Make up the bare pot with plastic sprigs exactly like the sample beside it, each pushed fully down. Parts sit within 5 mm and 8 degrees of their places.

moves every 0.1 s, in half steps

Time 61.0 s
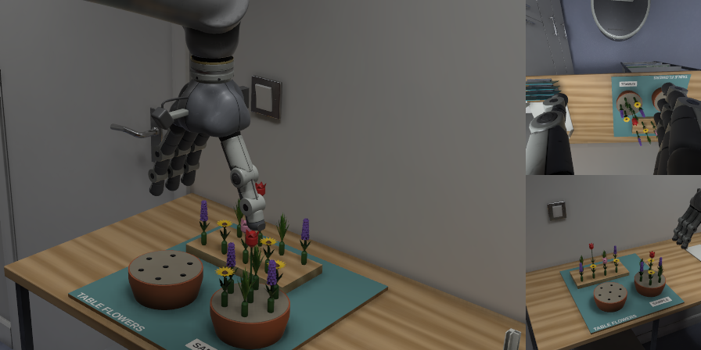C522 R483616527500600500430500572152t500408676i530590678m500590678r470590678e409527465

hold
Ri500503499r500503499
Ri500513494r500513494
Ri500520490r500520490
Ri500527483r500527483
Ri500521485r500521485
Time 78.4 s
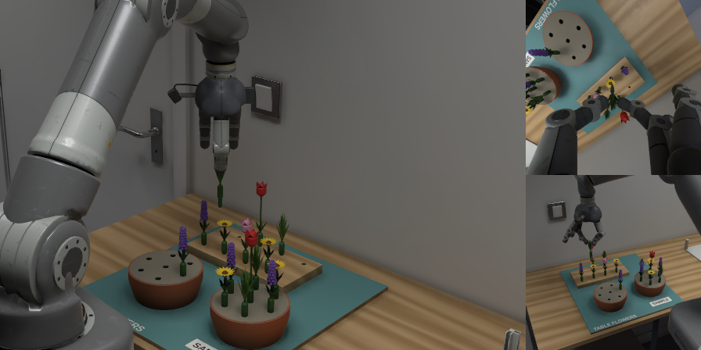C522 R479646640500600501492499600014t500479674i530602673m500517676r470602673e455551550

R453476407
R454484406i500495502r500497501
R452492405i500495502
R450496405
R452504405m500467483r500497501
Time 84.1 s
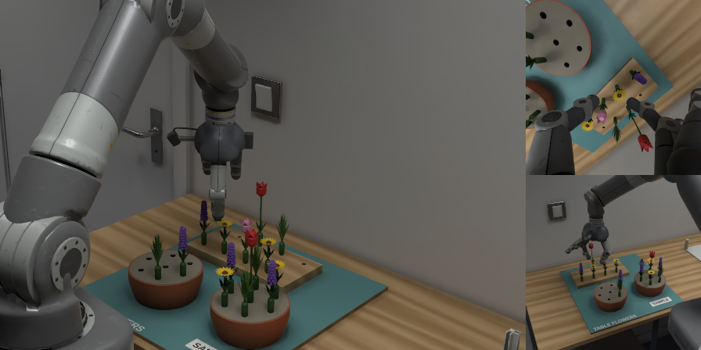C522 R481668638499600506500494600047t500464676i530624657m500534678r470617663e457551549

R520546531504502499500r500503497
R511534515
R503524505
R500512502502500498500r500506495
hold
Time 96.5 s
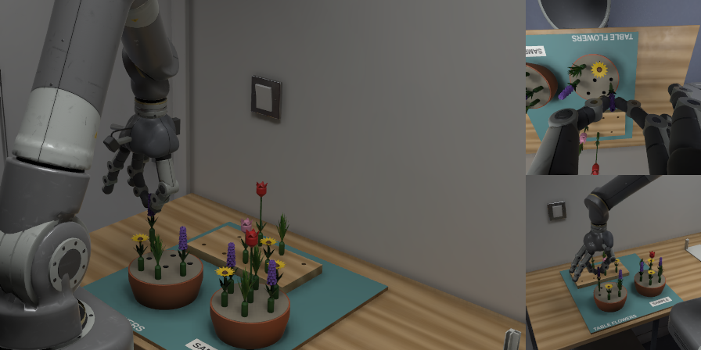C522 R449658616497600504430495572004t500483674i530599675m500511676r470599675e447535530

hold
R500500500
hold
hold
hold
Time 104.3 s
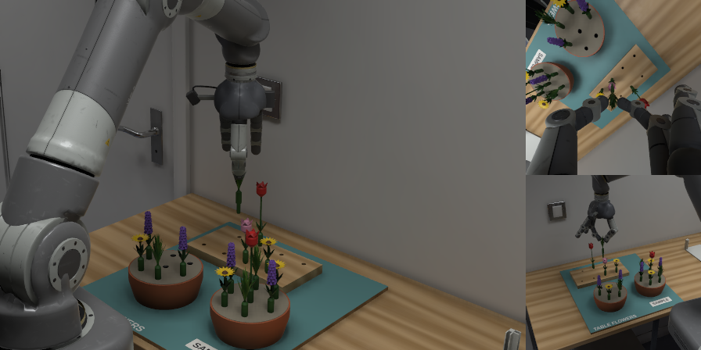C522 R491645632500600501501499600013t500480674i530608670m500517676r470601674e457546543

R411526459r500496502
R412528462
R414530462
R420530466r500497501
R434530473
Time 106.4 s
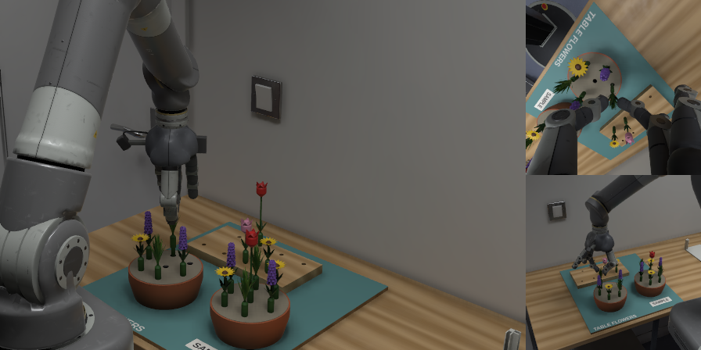C522 R459664619500600501501499600013t500480674i530608670m500517676r470595676e446539537

R500504500
hold
hold
R500512500
R500520500
R500526498
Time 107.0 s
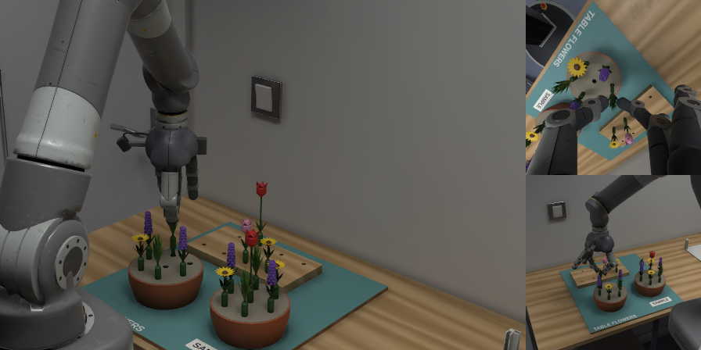C522 R459665619500600502501498600013t500480674i530608670m500517676r470595676e447539538

R498528498
R498528498
R500526498
R500526498
R498524498
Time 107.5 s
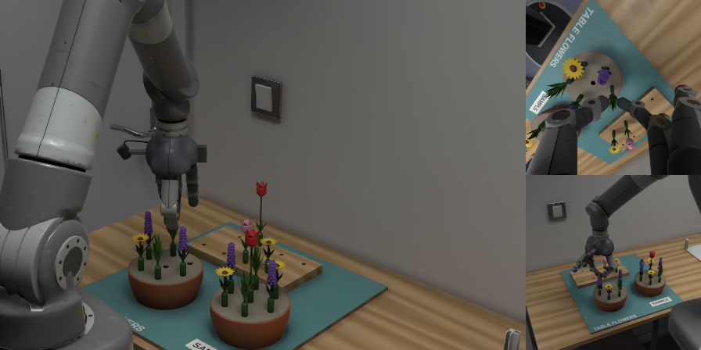C522 R459668619500600502501498600013t500480674i530608670m500517676r470595676e447540539

hold
hold
R500512498t500516494m500474488
R498502498t500506498m500490497
R498502498t500499500m500501500
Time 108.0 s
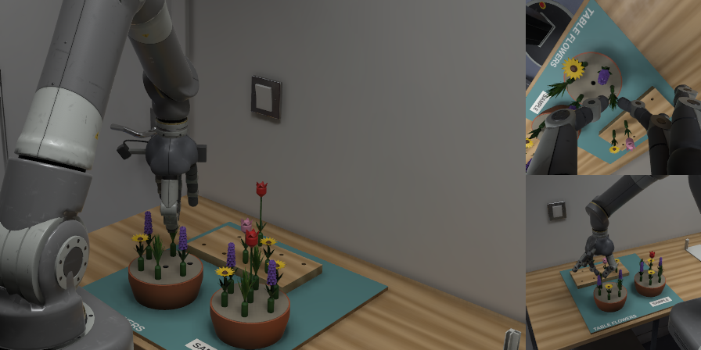C522 R459668619500600501501499600015t500479674i530608670m500518677r470595676e447540539

R500500498t500498500m500502500
R500484498500502500500t500497500m500502500
R502466500500506500500t500497500m500502500
R510458500500518500500t500487501i500508494m500513501r500514492
R522462501502530500500i500509494r500520489
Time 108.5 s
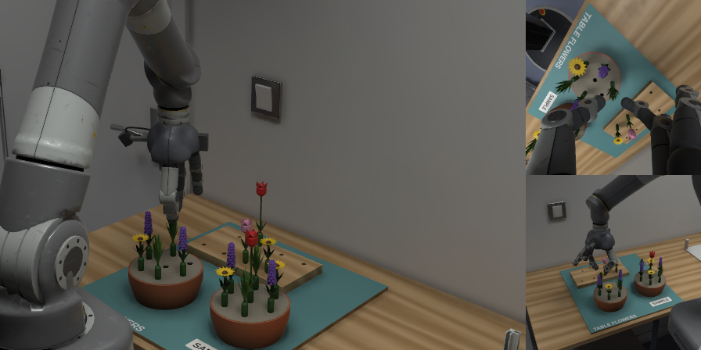C522 R461661618500600502511498599032t500471675i530611668m500527677r470602672e446538536

R538480502502534500500t500490501i500509493m500510501r500520488
R551494503500536498500i500508493r500515489
R552502504500536498500i500505496m500503500r500510492
R554504504502536498500t500498500i500506495r500507494
R555506502502536498500m500501500
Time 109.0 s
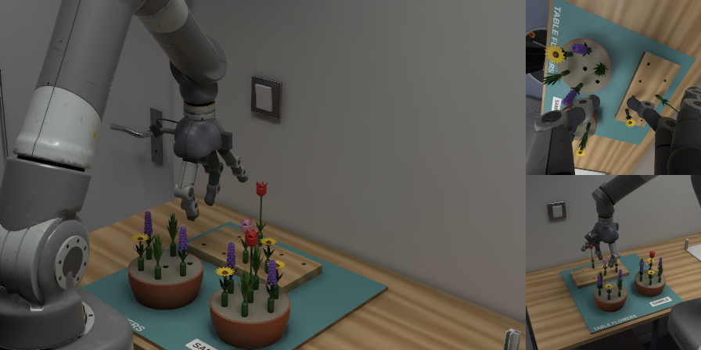C522 R474660620502600503544496590047t500464675i530619662m500534678r470623658e448539537

R553508502502536500500i500505496r500502498
R554510504502536498500i500505496
R554510504502534498500i500505496
R551512503502536498500
R551510503502536498500
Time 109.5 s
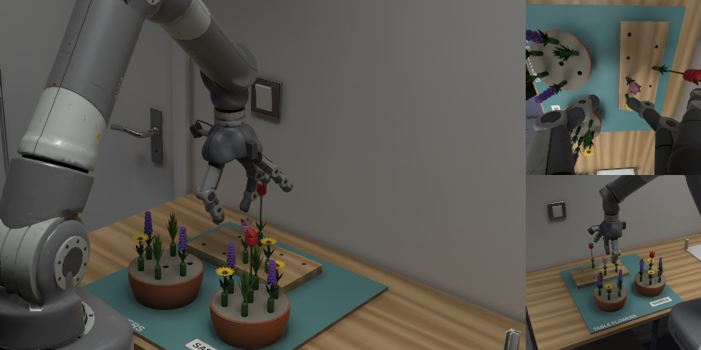C522 R489663620503600504572495569048t500463675i530624657m500534678r470624657e451542540

R551514503500534498500
R552516504500534498500
R549522503500536498500
R547524502503536497500
R540532503503536497500
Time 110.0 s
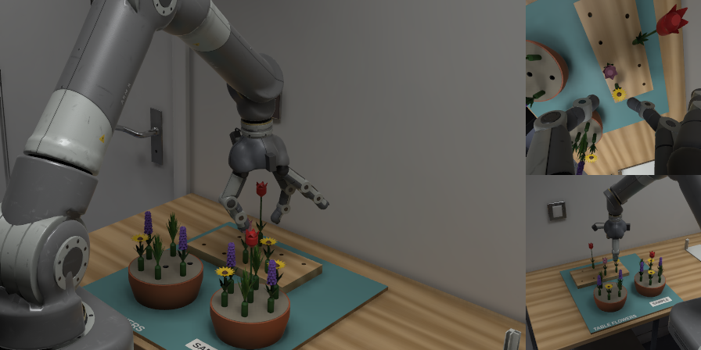C522 R503668621506600503591493541048t500463675i530625657m500534678r470624657e455547546

R532536503500534498500
R518534502500524498500
R508526500500514498500
R501512496500508498500
hold
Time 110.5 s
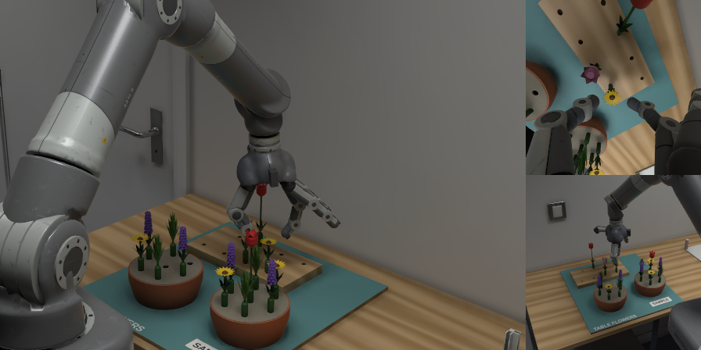C522 R506675621508600502597492524048t500463675i530625657m500534678r470624657e456552551

R500500500
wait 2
R500520500498500500500t500504500m500495500
R500536500496500499500
R500532502
R500516500t500504500m500496500
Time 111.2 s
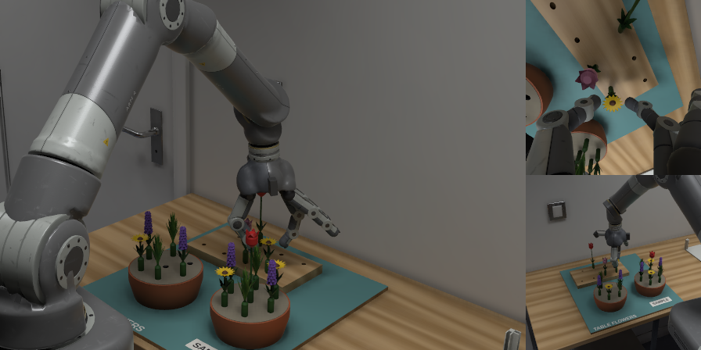C522 R506681622508600500597492524040t500467675i530625657m500530678r470624657e457555554

R498506498t500504500m500496500
Rm500496500
Rt500504500m500496500
Rm500496500
Rt500504500m500496500
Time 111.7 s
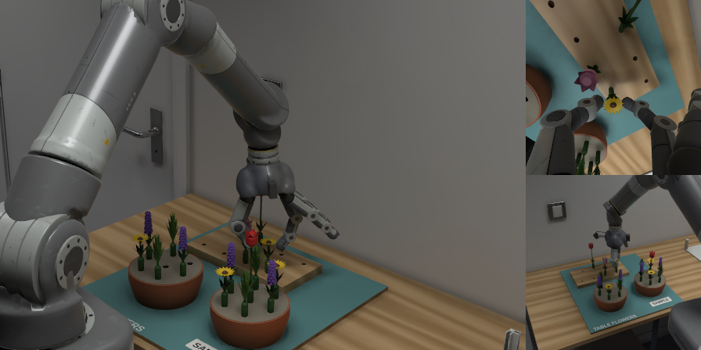C522 R506682621508600500597492525030t500471675i530625657m500525678r470624657e457555554

Rm500496500
Rt500504500m500496500
R500496500m500495500
R500482500t500504500
R498466500m500495500
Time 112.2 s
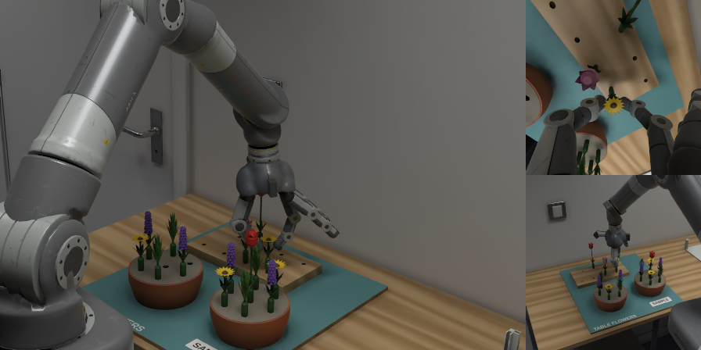C522 R506680621508600500597492524020t500476675i530625657m500519678r470624657e456554553

R483454494i500499501m500494498
R464450486t500511496i500495504m500481492r500495505
R443454479t500519492i500493506m500470485r500493506
R426460473500500500500t500522490i500493506m500468483r500493506
R414466470t500522490i500492506m500469484r500490508
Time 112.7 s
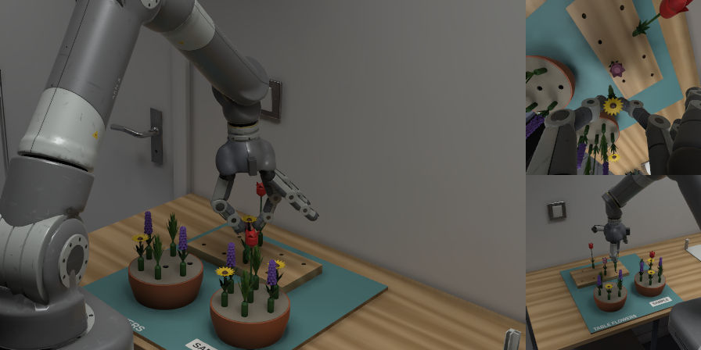C522 R494668617509600501597492524013t500478675i530619662m500514676r470616664e448544545

R412470470502500502500t500522491i500492506r500494505
R415474475i500492506m500471486r500495503
R421478478i500492505r500497502
R435490481i500492505r500496502
R449502482r500495503
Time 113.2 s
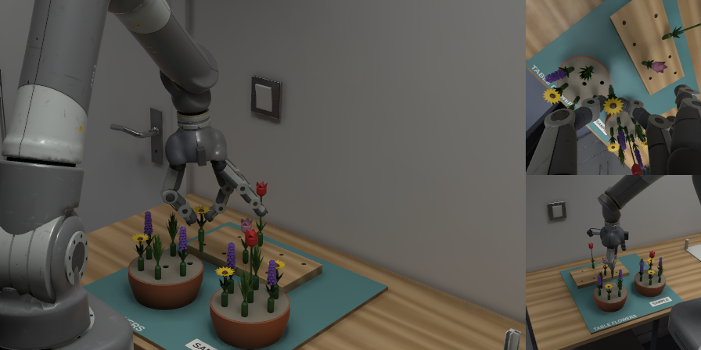C522 R472661611508600502597492524013t500478675i530606671m500514676r470608670e438536534

R472510488i500494503
R490514492r500495503
R499512496i500495502
Ri500495502
Ri500495502r500498501
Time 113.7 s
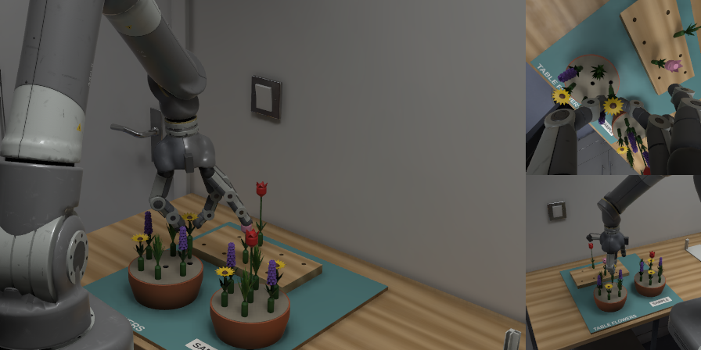C522 R468664609508600501597492524013t500478675i530597675m500514676r470602674e437535533

hold
hold
R500504508498500500500
R499508514494500499500
R499512512
R499514504
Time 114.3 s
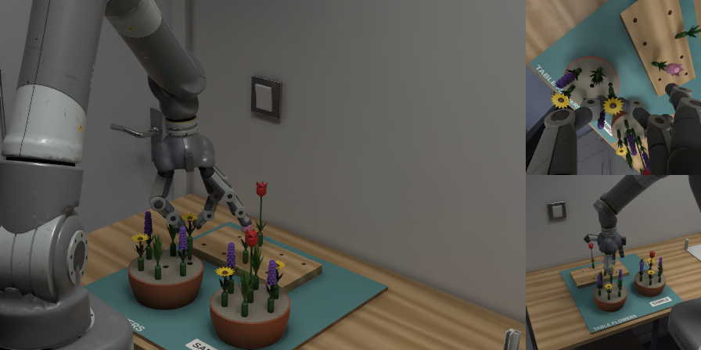C522 R468666611508600499597493525013t500478675i530595676m500514676r470600674e437537537

R500516498
R500518498
R500512500
hold
Rt500522490m500472487r500499500
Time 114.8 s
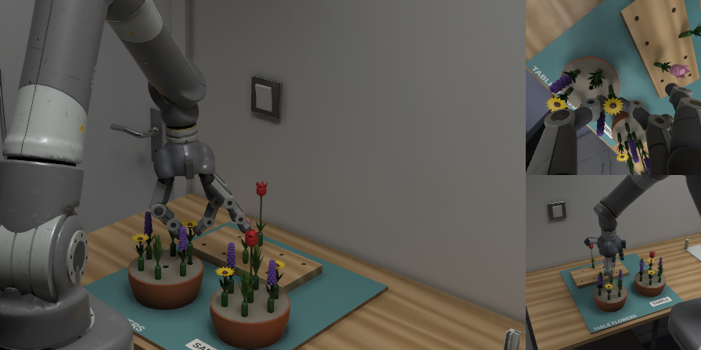C522 R468669610508600499597492525013t500478675i530595676m500514676r470600674e437538538

R500502500
Rr500498501
R500510500r500497501
R500518500
R500522500
R500522500r500498501
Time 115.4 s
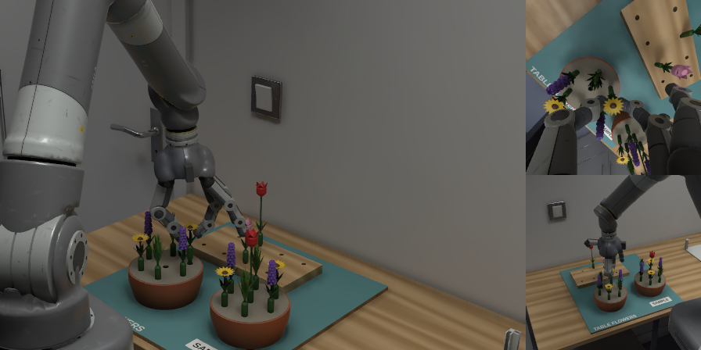C522 R468670610508600499597492525013t500478675i530595676m500514676r470596676e437539539

R500522500
R500522500
R500520500
R500518500
hold
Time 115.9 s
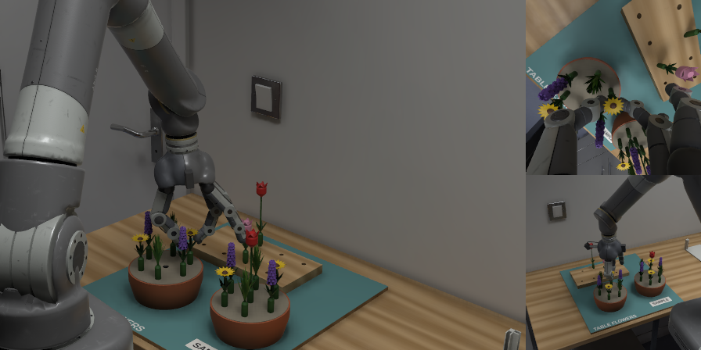C522 R468673611508600499597492525013t500478674i530595676m500515675r470595677e438540541

R500516500500500500500t500521491m500469485
hold
hold
R498506498t500516494m500476490
R498500498t500506498m500491497
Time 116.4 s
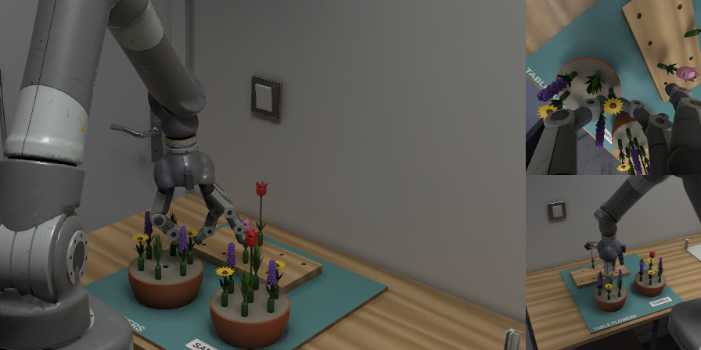C522 R468674610508600499597492525013t500478674i530595676m500514675r470595677e438540541

R500500500t500499500m500500501
R500500500t500498500m500502501
Rt500497500m500503500
R500498500t500497500m500503500
R500482500t500488500i500514493m500515501r500515492
R502462500t500489501i500520489m500519502r500519489
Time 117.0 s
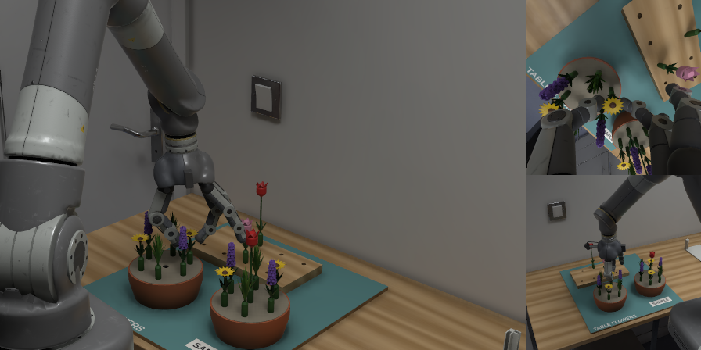C522 R468672611508600499597492525027t500472675i530598675m500522676r470598675e437539540

R510444510t500492501i500520488m500518501r500519489
R519436525t500497501i500515489m500507501r500516489
R534432542500502500500i500510492m500500501r500511491
R543434555498506502500i500507494m500497500
R546434560498508502500m500497500r500505496
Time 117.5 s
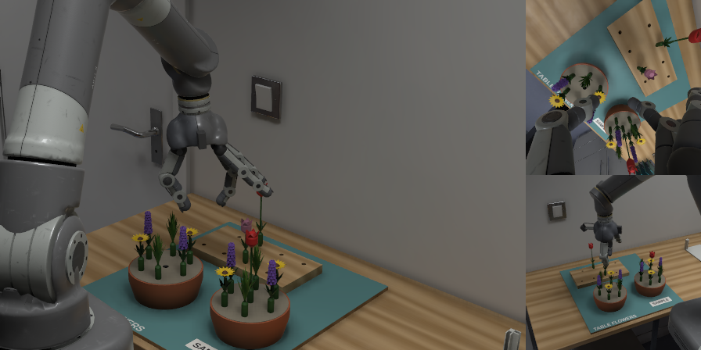C522 R475655619508600499597493523048t500464676i530622659m500535678r470620662e439539539

R548434562498508502500
R550434562500508502500i500501499
R551436563500510502500i500501499
R551438563500510500500
R549440564500510500500
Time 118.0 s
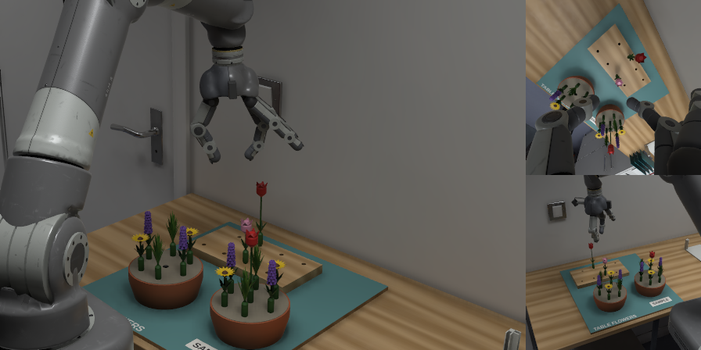C522 R489637636506600497599494514046t500464676i530624657m500533678r470624657e445547550

R544454559500508502500
R545472557498506502500
R542500552500506502500
R535544545500508500500
R529578535500510500500
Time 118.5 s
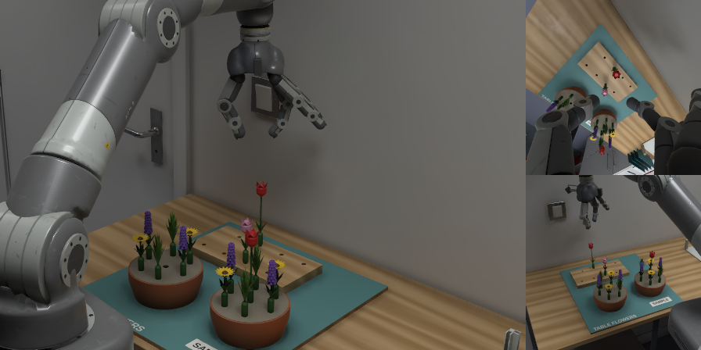C522 R500633651505600495600496507046t500464676i530625657m500533678r470624657e454566565

R518592522500510502500
R510590512500508502500
R503574505502506500500
R502558500502504500500
R500538500
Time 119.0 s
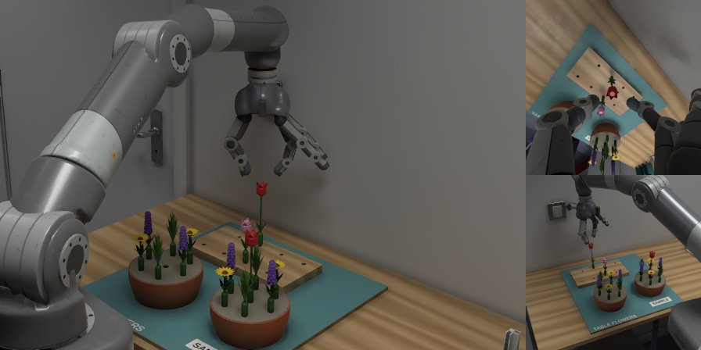C522 R502653654503600494600497500046t500464676i530625657m500533678r470624657e458576570

R500524500500502500500
R500510500
hold
hold
R500516502498500500500t500506500m500495500
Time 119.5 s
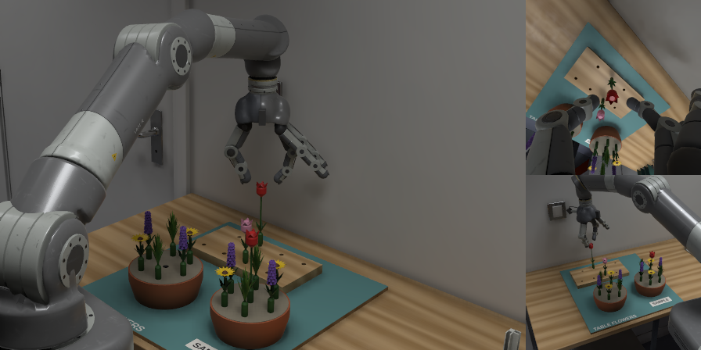C522 R502658654503600494600497499046t500464676i530625657m500533678r470624657e458577570

R499532504496500499500
R499530504496500499500t500506500m500495500
R500516500t500506500m500495500
Rt500506500m500495500
Rt500506500m500495500
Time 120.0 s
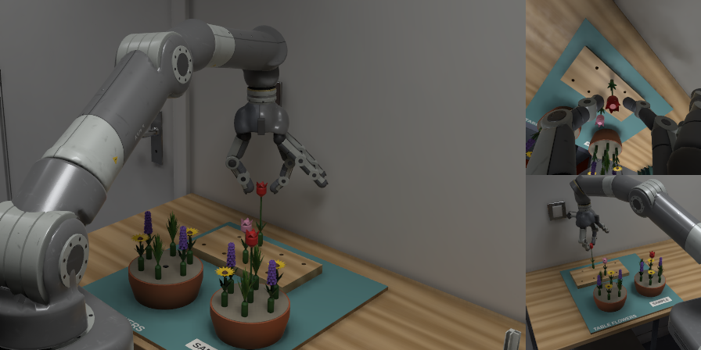C522 R502663654503600492600497499030t500472676i530625657m500526678r470624657e458580572

Rt500506500m500495500
Rt500506500m500495500
Rt500506500m500495500
Rt500506500m500495500
Rt500501499m500498499
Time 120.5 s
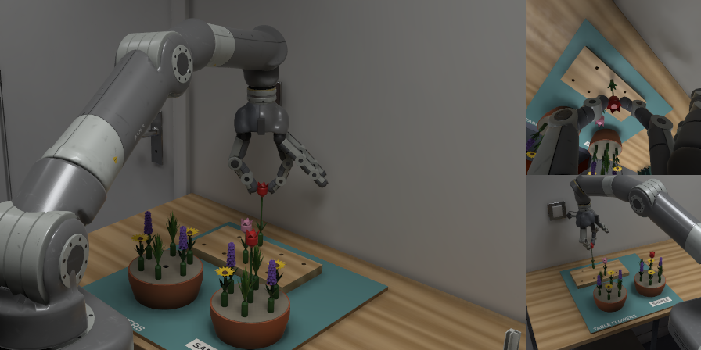C522 R502663655503600492600497499017t500480676i530625657m500520679r470624657e458580572

Rt500510496i500496503m500484494r500497502
Rt500519491i500493506m500469485r500494505
R500498500t500526487i500492506m500461478r500493506
R500480500i500492506m500463479r500492506
R498460498t500526488i500492506m500463480r500492506
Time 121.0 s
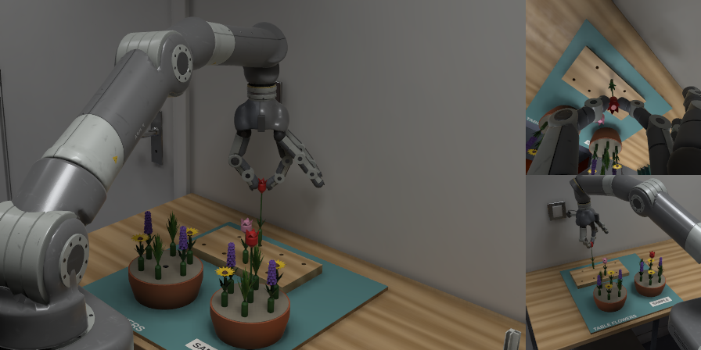C522 R502661655503600492600497499009t500483674i530615664m500516676r470615664e458580572

R486446482502500500500i500492505m500464481r500492506
R467440464t500524489i500492505r500492505
R453436446502500500500i500492505r500492505
R443438436502500500500i500492505r500492505
R440442431502500500500i500492505r500492505
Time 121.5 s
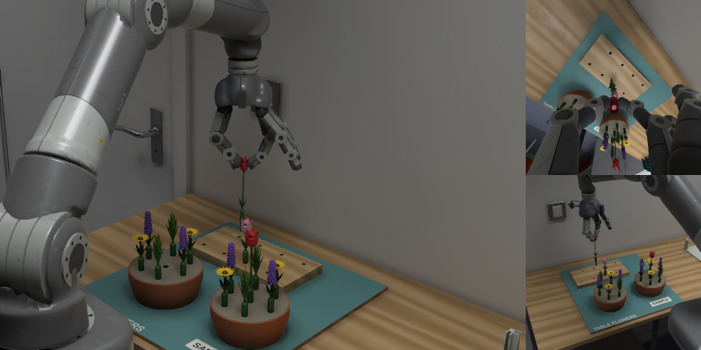C522 R491645642503600495600497499009t500484675i530603672m500516676r470604672e450559560

R438444431502500500500i500491504
R438444431
R436446428500500500500
R436450428500500500500
R433456425502500500500
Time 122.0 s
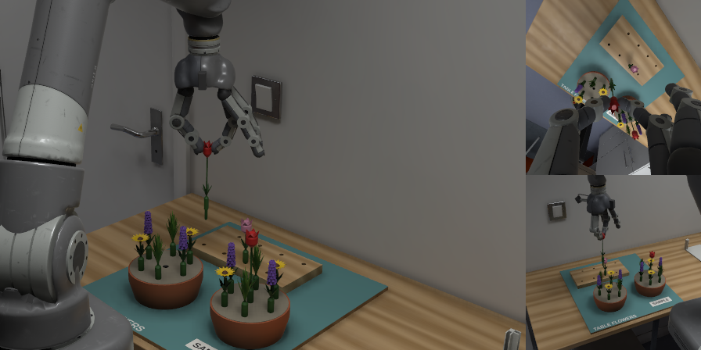C522 R473630623503600498600496499009t500484675i530595676m500516676r470599675e438538537

R431472425
R431492425
R442528440500500500500
R455558455502500500500
R473570475
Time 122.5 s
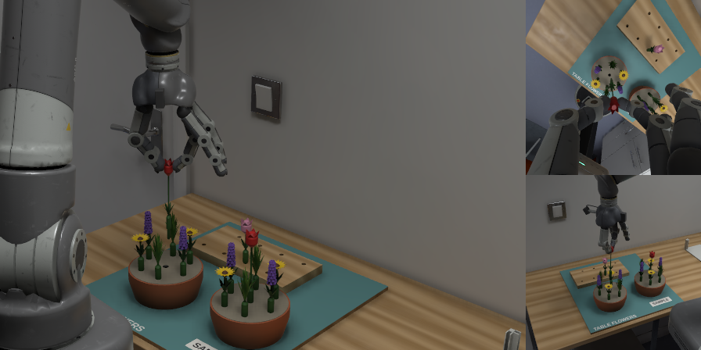C522 R458636606504600500600496499009t500484675i530595676m500516676r470599675e432529519

R488564489
R495548493
R500530492
R501512494502500500500
R500504498
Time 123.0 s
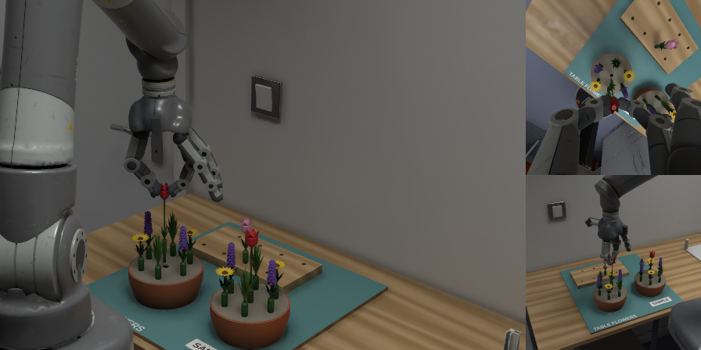C522 R457646605503600500600497499009t500484675i530595676m500516676r470599675e432530521

hold
hold
hold
R498504508498500498500
R496508516499500496500
R497514512
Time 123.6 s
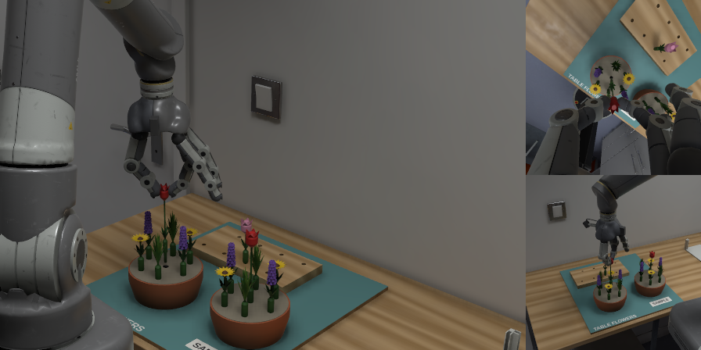C522 R456647607505600499600495499009t500484675i530595676m500516676r470599675e432530523

R500514502
R500516498
R500518500
R500512500
hold
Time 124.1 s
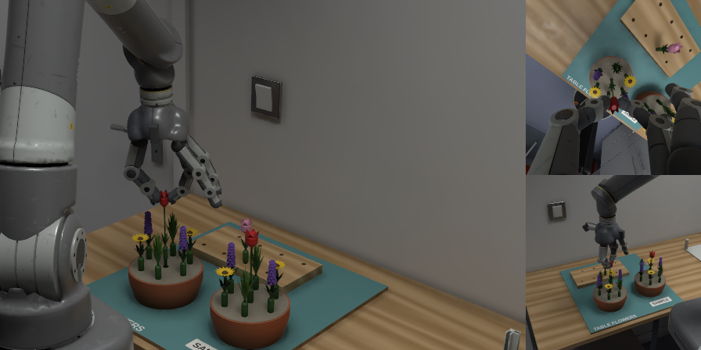C522 R456650607505600500600495499008t500484674i530595676m500516676r470599675e432531525

hold
hold
R500510500
R500520500
R500526500
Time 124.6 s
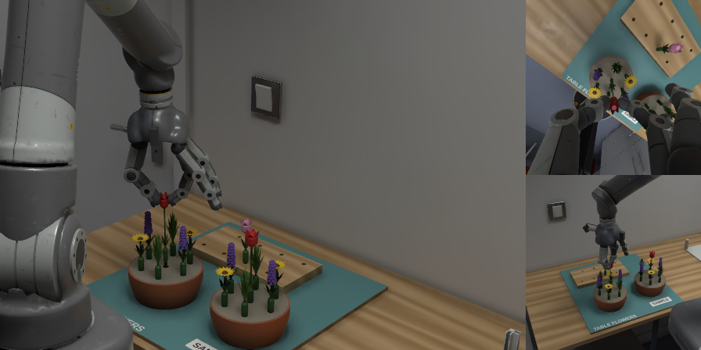C522 R456652607505600500600495499008t500484674i530595676m500516676r470599675e432531525

R502528500
R500526498
R500526498
R500524498
R500522498
